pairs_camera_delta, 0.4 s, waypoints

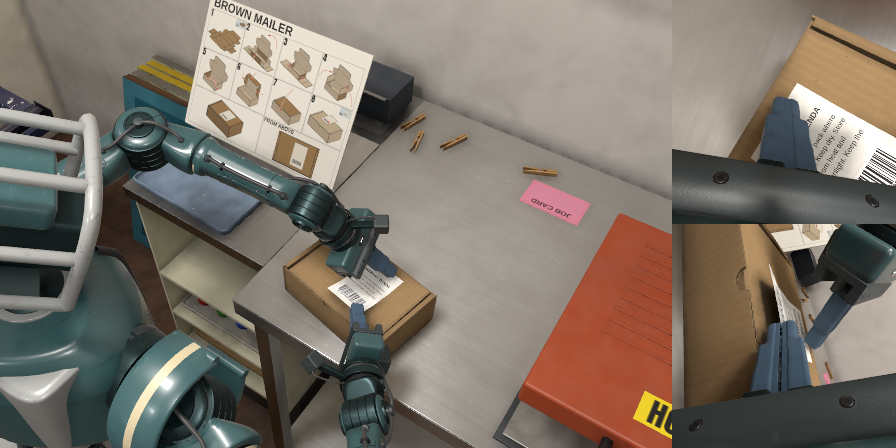R 35 149 1143, -4 -63 77, 21 -76 -61, 0. L 92 80 1200, 63 51 59, -40 86 -32, 0. Base. Camera 1041, 0 -66 -75

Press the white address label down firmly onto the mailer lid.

R: position x=+0 y=-2 z=-5 rotation rx=+0.0 ry=-0.1 rz=+0.2 grip=+12 | L: position x=+0 y=+6 z=+7 rotation rx=+0.0 ry=-0.4 rz=+0.4 | base forward=+0 left=+0 turn_left=+0.0
